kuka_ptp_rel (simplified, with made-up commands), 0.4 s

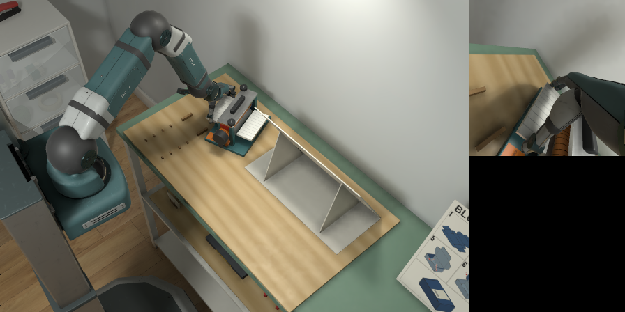R joints -22 61 97 -16 -6, 606 230 82, 3 -6 -100, 89 45 0, 96, tips 16 -21 118, 21 113 120, 4 112 122. Torso joints 855. Base. Camera -62 -895 1467, 33 52 -78, 83 -56 -2

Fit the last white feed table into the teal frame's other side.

PTP_REL {A1 0.30, A2 0.82, A3 -0.46, A4 -0.40, A5 -0.37}
